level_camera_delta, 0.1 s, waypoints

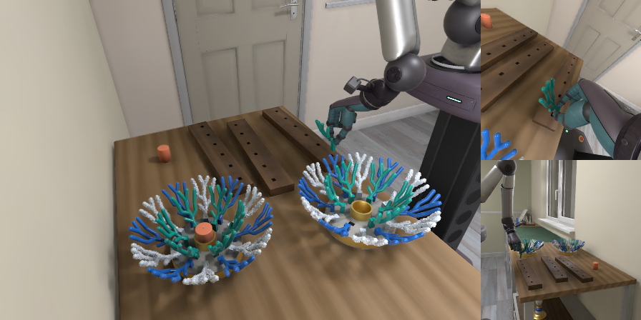R 225 427 702, -21 97 -9, -39 0 92, 0, tips 15 35 124, 16 56 125, 6 45 63, -10 42 56, -22 42 51. Base. Camera 508, -3 57 82, 100 6 0

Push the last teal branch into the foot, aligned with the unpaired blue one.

R496432451500500500499t501513495i502487495m500500500r500500500l501500500 B500500500
